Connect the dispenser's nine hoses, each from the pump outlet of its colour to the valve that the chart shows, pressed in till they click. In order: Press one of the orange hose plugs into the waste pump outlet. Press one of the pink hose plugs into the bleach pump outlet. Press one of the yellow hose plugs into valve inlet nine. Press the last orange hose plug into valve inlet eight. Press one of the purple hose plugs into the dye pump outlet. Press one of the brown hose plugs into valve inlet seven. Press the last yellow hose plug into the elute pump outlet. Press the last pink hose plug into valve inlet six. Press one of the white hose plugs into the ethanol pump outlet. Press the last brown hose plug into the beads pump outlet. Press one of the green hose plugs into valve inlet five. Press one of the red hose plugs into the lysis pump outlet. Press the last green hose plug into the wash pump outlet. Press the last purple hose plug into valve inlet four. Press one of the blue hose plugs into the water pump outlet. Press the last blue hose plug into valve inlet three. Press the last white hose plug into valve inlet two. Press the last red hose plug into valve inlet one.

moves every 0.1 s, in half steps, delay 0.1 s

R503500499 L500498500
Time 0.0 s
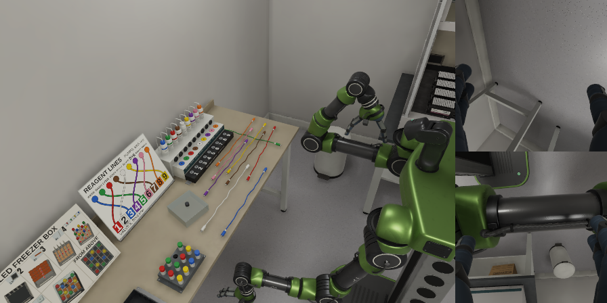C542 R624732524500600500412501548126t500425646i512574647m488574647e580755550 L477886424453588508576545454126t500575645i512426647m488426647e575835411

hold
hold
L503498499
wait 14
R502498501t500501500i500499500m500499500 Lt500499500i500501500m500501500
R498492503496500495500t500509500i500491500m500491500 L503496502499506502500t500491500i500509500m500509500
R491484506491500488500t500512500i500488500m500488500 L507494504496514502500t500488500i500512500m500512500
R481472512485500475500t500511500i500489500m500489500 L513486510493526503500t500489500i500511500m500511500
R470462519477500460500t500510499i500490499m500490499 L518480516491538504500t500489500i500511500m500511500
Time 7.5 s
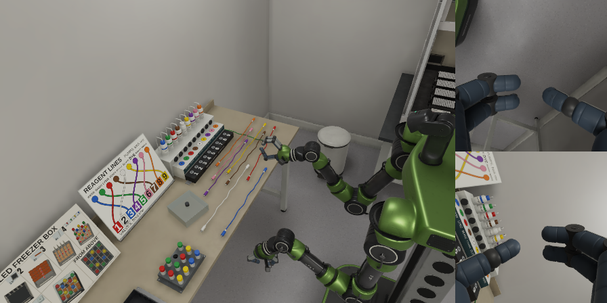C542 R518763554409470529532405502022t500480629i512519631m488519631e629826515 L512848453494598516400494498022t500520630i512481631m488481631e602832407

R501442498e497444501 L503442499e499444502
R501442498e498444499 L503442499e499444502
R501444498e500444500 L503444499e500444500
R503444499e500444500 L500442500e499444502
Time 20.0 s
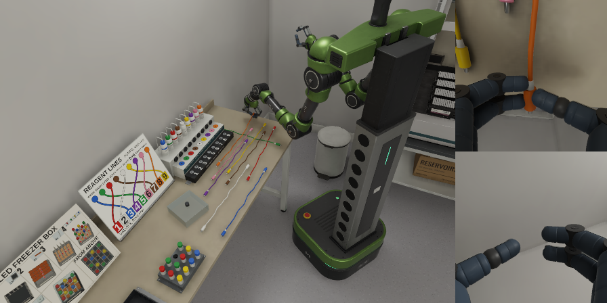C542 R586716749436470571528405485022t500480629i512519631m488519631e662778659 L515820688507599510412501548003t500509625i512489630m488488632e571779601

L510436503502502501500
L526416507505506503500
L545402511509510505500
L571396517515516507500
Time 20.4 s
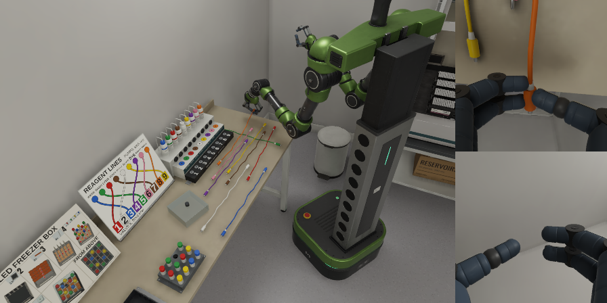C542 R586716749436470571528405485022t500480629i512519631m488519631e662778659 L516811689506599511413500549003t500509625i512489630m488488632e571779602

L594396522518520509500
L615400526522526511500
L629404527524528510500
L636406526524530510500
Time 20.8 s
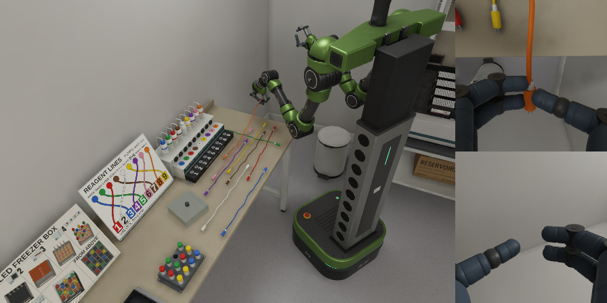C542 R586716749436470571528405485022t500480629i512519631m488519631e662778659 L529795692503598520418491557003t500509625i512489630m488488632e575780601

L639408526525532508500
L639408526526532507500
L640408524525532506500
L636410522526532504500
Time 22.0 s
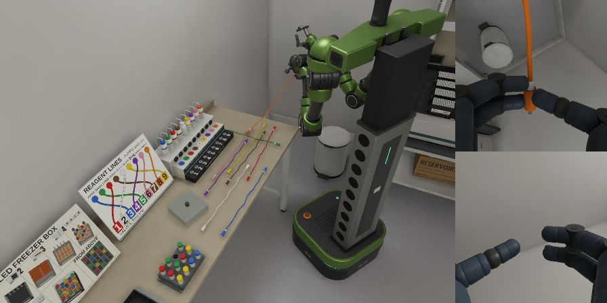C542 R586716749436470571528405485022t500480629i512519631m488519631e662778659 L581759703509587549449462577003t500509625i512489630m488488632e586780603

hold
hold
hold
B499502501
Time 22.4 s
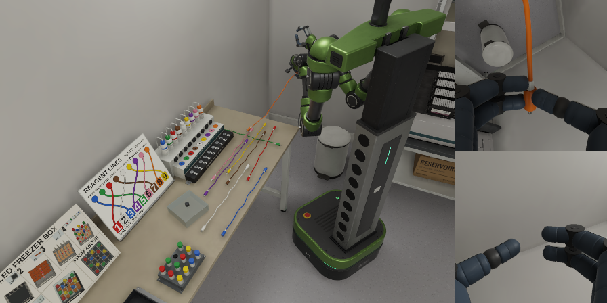C542 R586716749436470571528405485022t500480629i512519631m488519631e662778659 L582758703510586549449462577003t500509625i512489630m488488632e586780603

B497509505
B492520510
B488531516
B484541521
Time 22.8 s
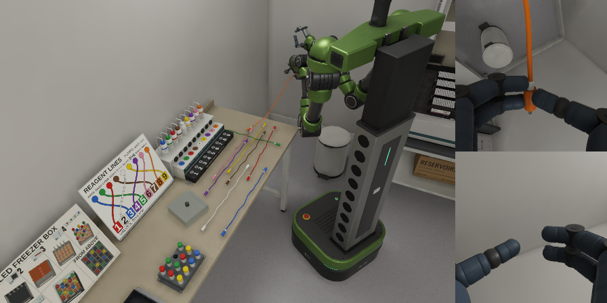C542 R582716747435470570529405486022t500480629i512519631m488519631e658778656 L579759700509587549448462576003t500509625i512489630m488488632e584780599

B480549526
B477555529
B476559531
B475560532
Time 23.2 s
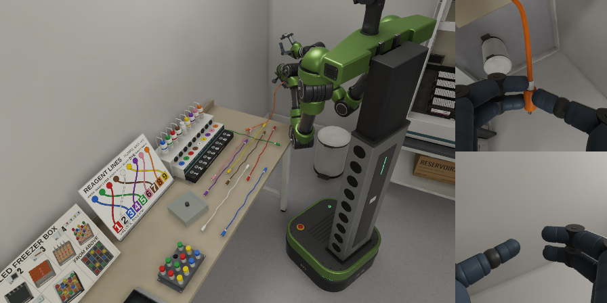C542 R556716722430470565529405488022t500480629i512519631m488519631e640778639 L556758675506586550442462572003t500509625i512489630m488488632e570780576

B475560532
B476558530
B478554528
B481547525
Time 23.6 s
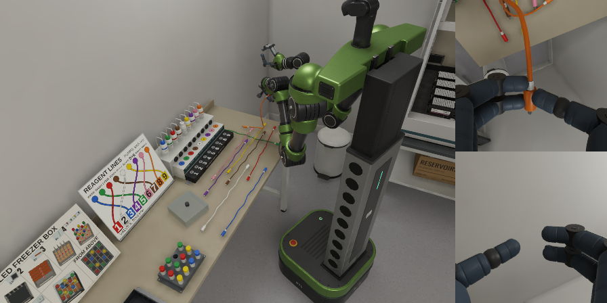C542 R527716690424470558531405491022t500480629i512519631m488519631e619778616 L532758644501586550436462566003t500509625i512489630m488488632e555780546

B485539521
B488530516
B492519511
B497508505
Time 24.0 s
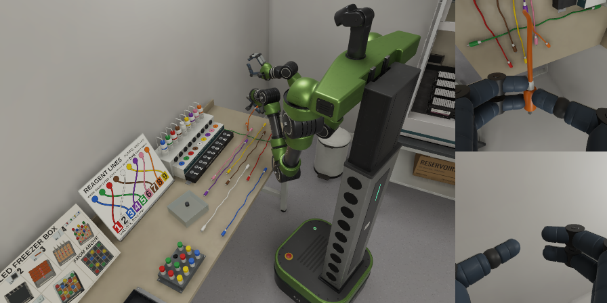C542 R509716667421470553531405493022t500480629i512519631m488519631e605778599 L517758621498586551431462562003t500509625i512489630m488488632e546780526

hold
hold
hold
hold
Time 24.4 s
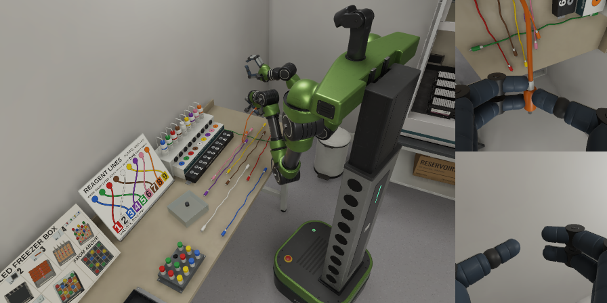C542 R508716665420470552531405493022t500480629i512519631m488519631e604778597 L516758619497586550431462562003t500509625i512489630m488488632e545780523

hold
hold
hold
hold
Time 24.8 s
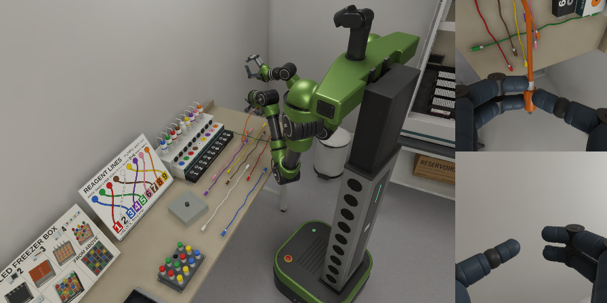C542 R507716664420470552531405493022t500480629i512519631m488519631e604778597 L515758618497586550431462561003t500509625i512489630m488488632e545780523

hold
hold
hold
L499498497502498497500
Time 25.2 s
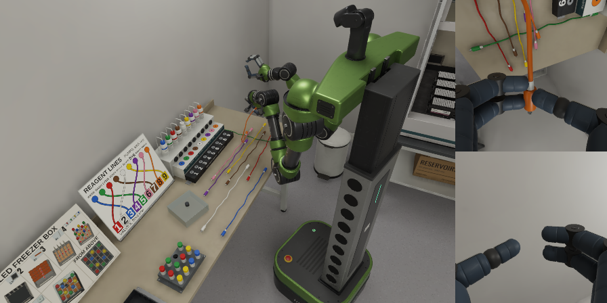C542 R508716665420470552531405493022t500480629i512519631m488519631e604778597 L515758619497586550431462561003t500509625i512489630m488488632e545780523

L496500500506496490500
L488504500511492478500
L482508503517488468500
L473512502524482453500
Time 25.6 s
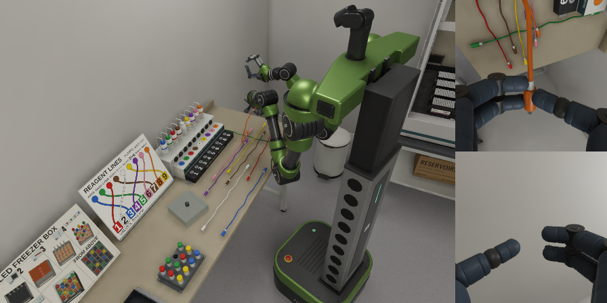C542 R508716665420470552531405493022t500480629i512519631m488519631e604778597 L515758619500585552428464559003t500509625i512489630m488488632e545780522

L467514504530476443500
L465516504533472434500
L464518506534470429500
L462520505531470425500
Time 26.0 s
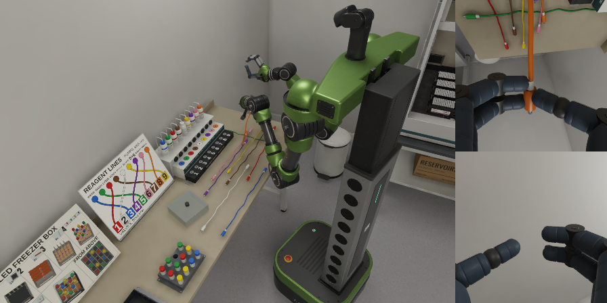C542 R507716665420470552531405493022t500480629i512519631m488519631e604778597 L511761620517574565414479546003t500509625i512489630m488488632e543781518

L462518505532470424500
L463520503531470423500
L465520504531470423500
L466520505529470422500
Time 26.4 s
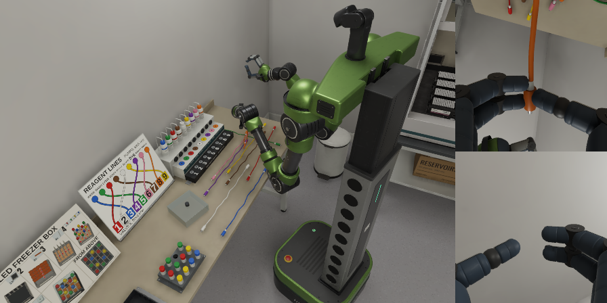C542 R507716665420470552531405493022t500480629i512519631m488519631e604778597 L505763622531551580405511530003t500509625i512489630m488488632e543782512

L466520505527472421500
L468520506527472421500
L468522506525472420500
L469522505525472420500
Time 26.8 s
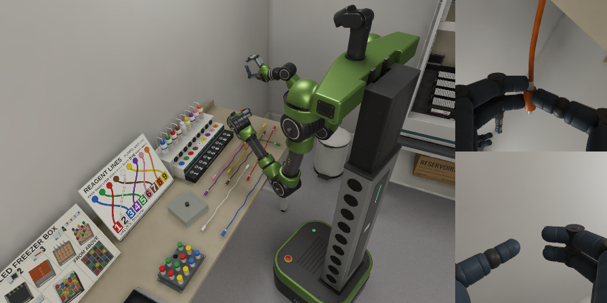C542 R507716665420470552531405493022t500480629i512519631m488519631e604778597 L499766623534523591414548520003t500509625i512489630m488488632e543783508

L469522505525474420500
L471522506524474418500
L471522506524474418500
L471522506522476417500
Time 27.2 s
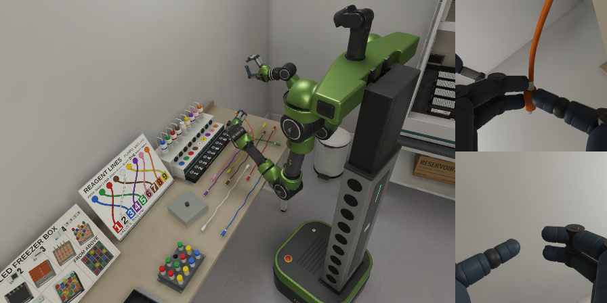C542 R507716665420470552531405493022t500480629i512519631m488519631e604778597 L494769625525497597440578518003t500509625i512489630m488488632e545783505

L471524506522476417500
L473524507522476417500
L473524507522476417500
L473524507522478417500
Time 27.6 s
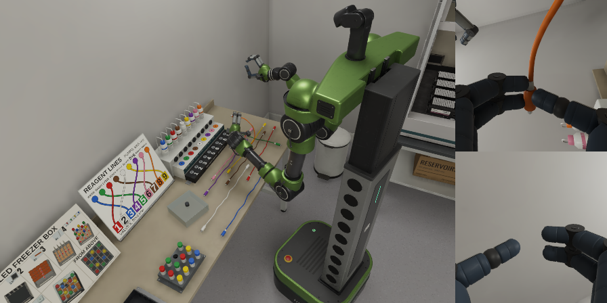C542 R507716665420470552531405493022t500480629i512519631m488519631e604778597 L489772626505477597478595523003t500509625i512490630m488488632e546784504

L473522507522478417500
L471522508520480416500
L471522508520480416500
L471524508520480416500
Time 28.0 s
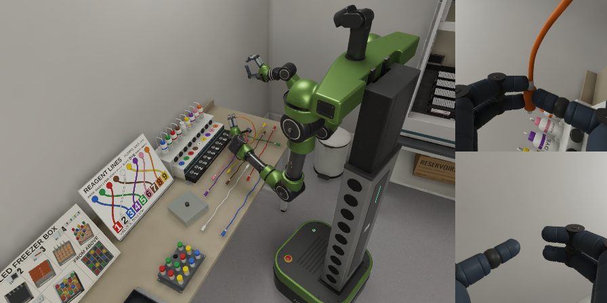C542 R507716665420470552531405493022t500480629i512519631m488519631e604778597 L484776627481469593519592534003t500509625i512490630m488488632e547784503

L471524508520480416500
L473524507520482416500
L471524508520482416500
L471522508520482416500
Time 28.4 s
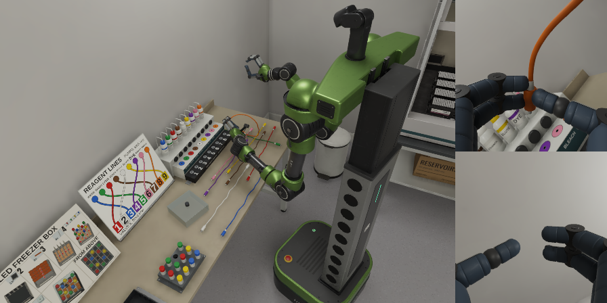C542 R507716665420470552531405493022t500480629i512519631m488519631e604778597 L478780629457474587553571547003t500509625i512490630m488488632e546784504

L470524510522484417500
L471526517521486424500
L470530526518488431500
L468534541514490446500
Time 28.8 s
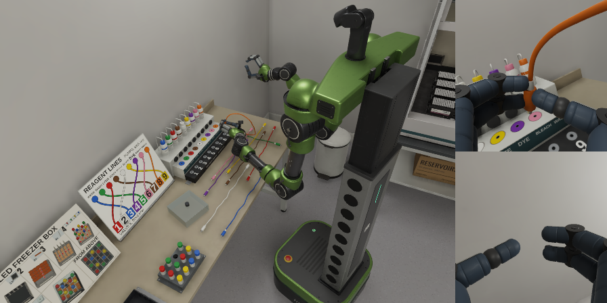C542 R507716665420470552531405493022t500480629i512519631m488519631e604778597 L473784630441488580572535559003t500509625i512490630m488488632e545783506

L467536555512494458500
L463540569507496474500
L464542579504498486500
L464542579
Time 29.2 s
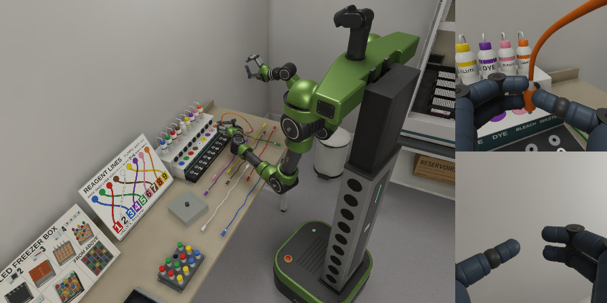C542 R507716665420470552531405493022t500480629i512519631m488519631e604778597 L467790638436499576576511564003t500509625i512490630m488488632e540782514

L468538572499500497500
L472532558
L479526543
L483520527
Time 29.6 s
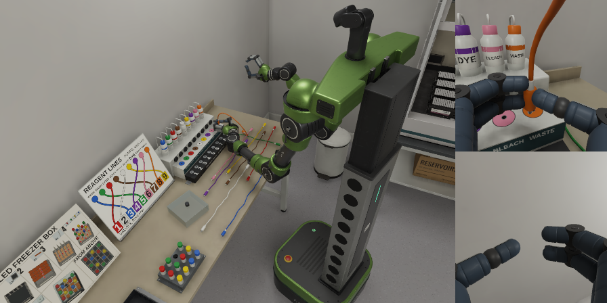C542 R507716665420470552531405493022t500480629i512519631m488519631e604778597 L461797650435500576576509565003t500509625i512490630m488488632e532777527

L491512515
L496506507
L499502502
hold
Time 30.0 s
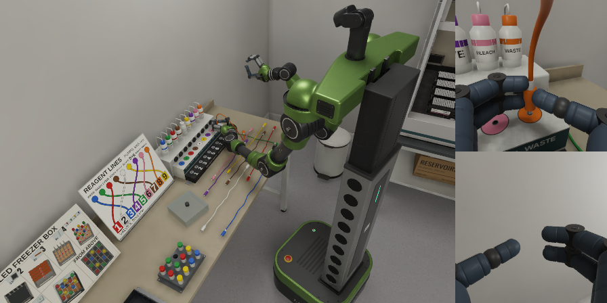C542 R507716665420470552531405493022t500480629i512519631m488519631e604778597 L459800654435500576576509565003t500509625i512490630m488488632e529774531

hold
hold
hold
L496502502501498498500
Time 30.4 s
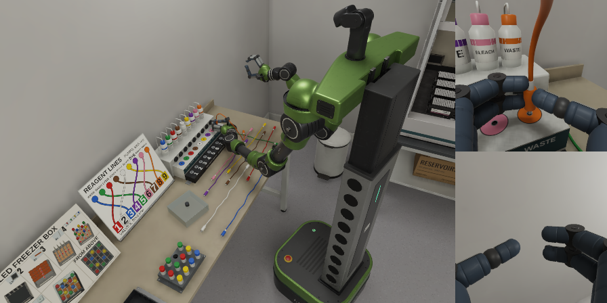C542 R508716665420470552531405493022t500480629i512519631m488519631e604778597 L459800654435501576576509565003t500509625i512490630m488488632e529774532

L492508505500498496500
L490512508
L490512508
L493510508
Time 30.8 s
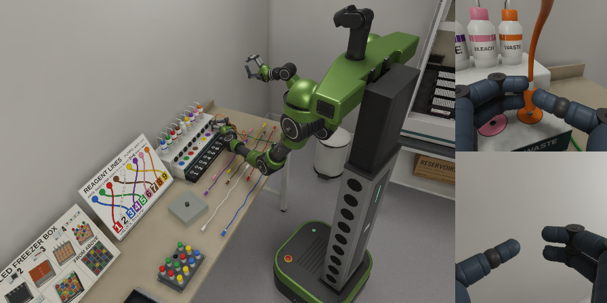C542 R508716665420470552531405493022t500480629i512519631m488519631e604778597 L458802656435502576576507565003t500509625i512490630m488488632e528773533

L494508506
L498508503
L500510500
L501512498
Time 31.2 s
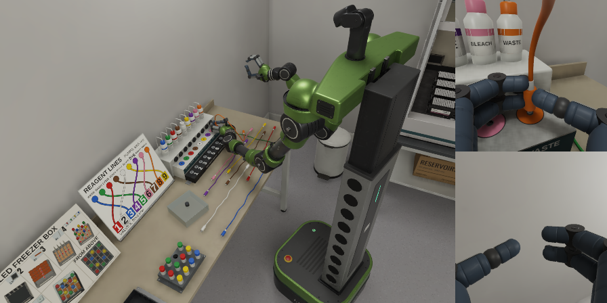C542 R507716665420470552531405493022t500480629i512519631m488519631e604778597 L457803657435502576576507565003t500509625i512490630m488488632e526771536

L502518497
L502526497
L502532497
L502536497
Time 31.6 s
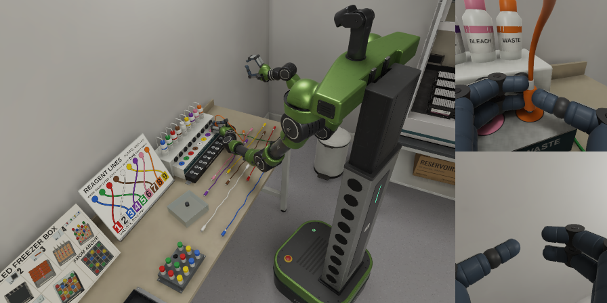C542 R508715664420470552531405493022t500480629i512519631m488519631e604778597 L457805657435501576575507565003t500509625i512490630m488488632e525770537

L500538496
L500538496
L502528497
L504516493
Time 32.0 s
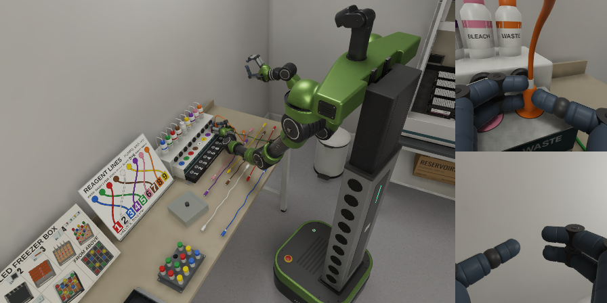C542 R508715664420470552531405493022t500480629i512519631m488519631e604778597 L457806657435500576576507565003t500509624i512489630m488488632e524769539

L504506493
L504498493
L504492493
hold
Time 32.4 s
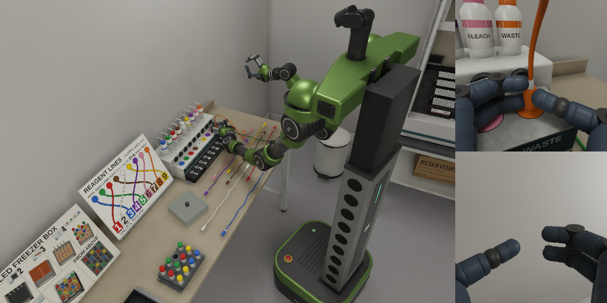C542 R507716665420470552531405493022t500480629i512519631m488519631e604778597 L457806657435502576575507565003t500509624i512489630m488488632e525770538

L503492495
hold
hold
hold
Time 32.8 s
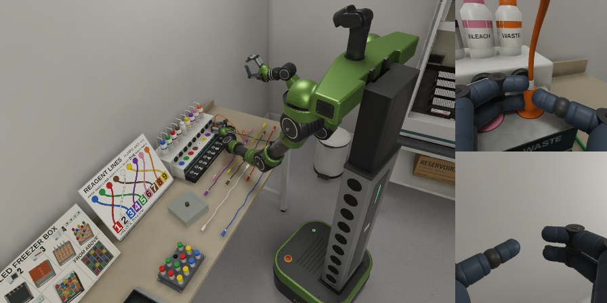C542 R507716665420470552531405493022t500480629i512519631m488519631e604778597 L457806657435502576575507565003t500509625i512490630m488488632e525771537

hold
Lt500485490i500515490m500518488
Lt500495497i500506495m500508493
Lt500506503i500495499m500497498
Lt500511505i500491500m500493499
Lt500512505i500491500m500492499
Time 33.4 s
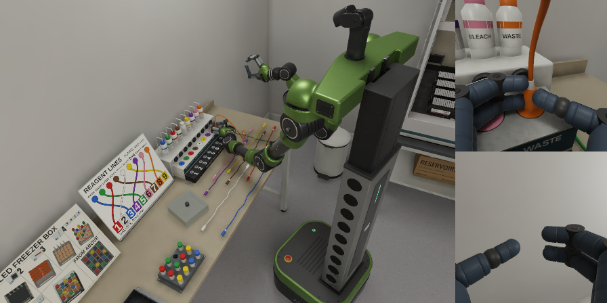C542 R507716665420470552531405493022t500480629i512519631m488519631e604778597 L457806657435502576575507565005t500510625i512489630m488487631e526771536

hold
Lt500503501i500498501m500497500
hold
L506496494t500499499m500501500
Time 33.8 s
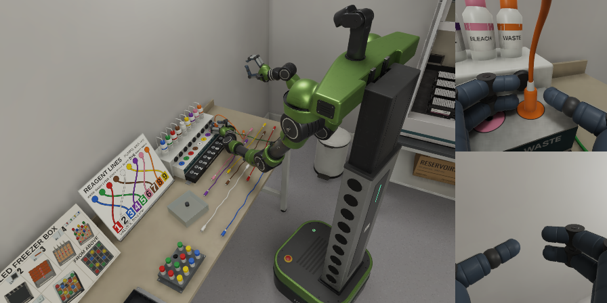C542 R508716665420470552531405493022t500480629i512519631m488519631e604778596 L457805657435502576575507565024t500522630i512480630m488480630e526771536

L513492487t500499500
L520490479
L523486474
L519488476t500495500i500506500m500505501
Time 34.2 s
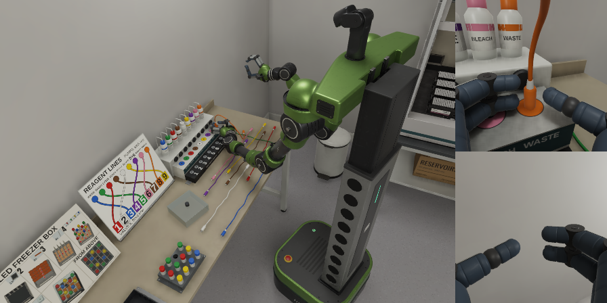C542 R507716665420470552531405493022t500480629i512519631m488519631e604778597 L458805655435502576576507565022t500521630i512481631m488481630e527772534

L512490484
Lt500495500m500505500
Lt500495500i500506500m500506500
Lt500495500i500506500m500506500
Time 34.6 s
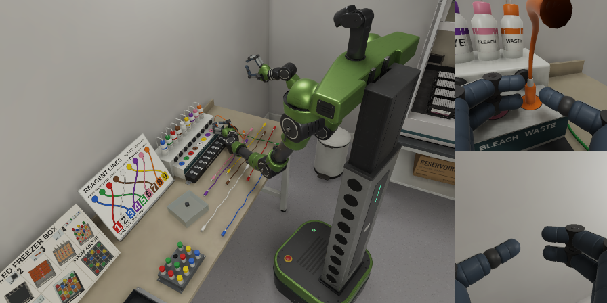C542 R508716665420470552531405493022t500480629i512519631m488519631e604778597 L460803653435502576576507565013t500516630i512486631m488485631e530775530

Lt500495500m500505500
Lt500495500i500506500m500506500
Lt500495500i500505500m500506500
L503496495t500495500
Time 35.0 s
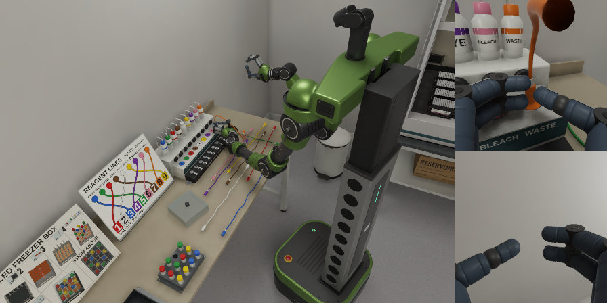C542 R507716665420470552531405493022t500480629i512519631m488519631e604778597 L460803653435502576576507565002t500510630i512492631m488491631e530775530

L503494490t500494496i500505497m500505497
L505490480t500486490i500511493m500510493
L505486468t500483486i500514490m500514490
L508478451
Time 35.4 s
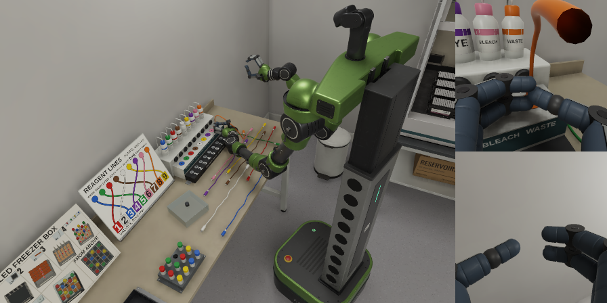C542 R507716665420470552531405493022t500480629i512519631m488519631e604778597 L461803652435502576576507565000t500504627i512497630m488497629e531776529

L512472435t500494496i500506497m500506497
L515464420t500500501i500501500m500501500
L519460411t500502502i500499501m500499501
L520458409t500504502i500497501m500497501
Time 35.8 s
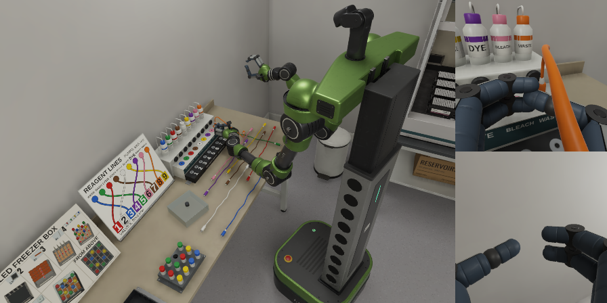C542 R507716665420470552531405493022t500480629i512519631m488519631e604778597 L462799643435502576576507565000t500502626i512499629m488499629e535779520

L519462415i500498501m500498501
L515468432
L511476448
L508484467
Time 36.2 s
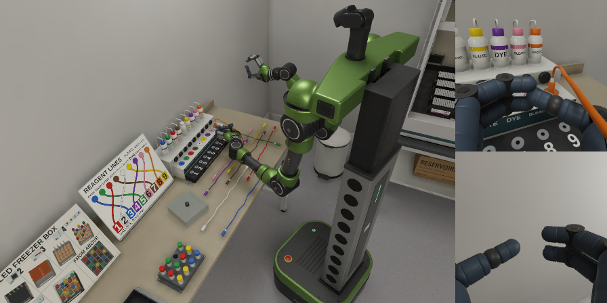C542 R508716665420470552531405493022t500480629i512519631m488519631e604778597 L465793629435502576576507565000t500504627i512496630m488496630e543783509

hold
hold
hold
hold
